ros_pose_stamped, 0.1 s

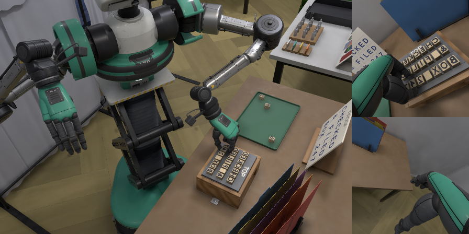R 352 -302 365, 0 0 -100, 100 0 0, 96, tips 15 -12 123, 21 106 124, 4 106 125, -13 107 122, -28 104 102. L 425 136 102, 1 -1 -100, -87 -50 0, 7, tips 15 -31 124, 15 -61 126, 6 -45 63, -10 -43 56, -22 -41 51. Base. Camera 983 -316 954, -64 31 -70, 48 88 -5
right_pose: {position: {x: 0.3518, y: -0.3017, z: 0.3655}, orientation: {x: 0.708, y: 0.706, z: 0.001, w: 0.002}}
right_gripper: {position: 0.0960}
right_thumb: {thumb_x: 0.0150, thumb_y: -0.0121, thumb_z: 0.1231}
right_index: {index_x: 0.0211, index_y: 0.1057, index_z: 0.1242}
right_middle: {middle_x: 0.0040, middle_y: 0.1063, middle_z: 0.1253}
right_ring: {ring_x: -0.0125, ring_y: 0.1067, ring_z: 0.1216}
right_little: {little_x: -0.0281, little_y: 0.1044, little_z: 0.1022}
left_pose: {position: {x: 0.4246, y: 0.1356, z: 0.1017}, orientation: {x: 0.866, y: -0.499, z: 0.008, w: 0.004}}
left_gripper: {position: 0.0074}
left_thumb: {thumb_x: 0.0149, thumb_y: -0.0306, thumb_z: 0.1242}
left_index: {index_x: 0.0154, index_y: -0.0612, index_z: 0.1255}
left_middle: {middle_x: 0.0064, middle_y: -0.0449, middle_z: 0.0627}
left_ring: {ring_x: -0.0099, ring_y: -0.0434, ring_z: 0.0556}
left_little: {little_x: -0.0217, little_y: -0.0415, little_z: 0.0509}
base: {forward: 0.0000, left: 0.0000, turn_left: 0.000}

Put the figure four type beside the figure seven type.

right_pose: {position: {x: 0.3518, y: -0.3015, z: 0.3657}, orientation: {x: 0.708, y: 0.706, z: 0.001, w: 0.002}}
right_thumb: {thumb_x: 0.0149, thumb_y: -0.0120, thumb_z: 0.1231}
right_index: {index_x: 0.0211, index_y: 0.1056, index_z: 0.1243}
right_middle: {middle_x: 0.0039, middle_y: 0.1063, middle_z: 0.1253}
right_ring: {ring_x: -0.0126, ring_y: 0.1067, ring_z: 0.1216}
left_pose: {position: {x: 0.4239, y: 0.1350, z: 0.1004}, orientation: {x: 0.867, y: -0.499, z: 0.008, w: 0.004}}
left_gripper: {position: 0.0093}
left_thumb: {thumb_x: 0.0149, thumb_y: -0.0286, thumb_z: 0.1242}
left_index: {index_x: 0.0155, index_y: -0.0615, index_z: 0.1254}
left_middle: {middle_x: 0.0064, middle_y: -0.0449, middle_z: 0.0626}
left_ring: {ring_x: -0.0100, ring_y: -0.0437, ring_z: 0.0554}
left_little: {little_x: -0.0209, little_y: -0.0406, little_z: 0.0516}
